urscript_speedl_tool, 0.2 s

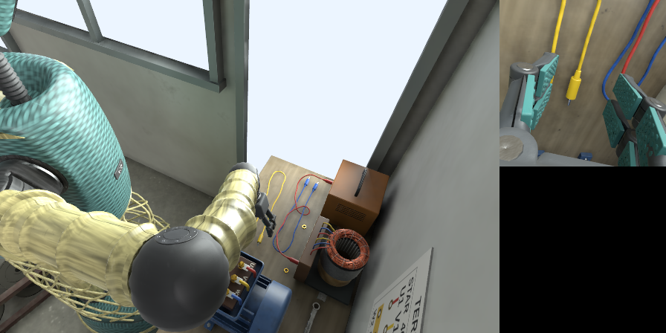R 54 875 485, 25 96 -11, 90 -27 -33, 59. Camera 1709, 1 76 64, 100 -2 0

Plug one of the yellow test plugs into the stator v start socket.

speedl(in_tool([-0.003, -0.010, 0.078, -0.02, 0.02, 0.02]), a=5)
rq_move(210)
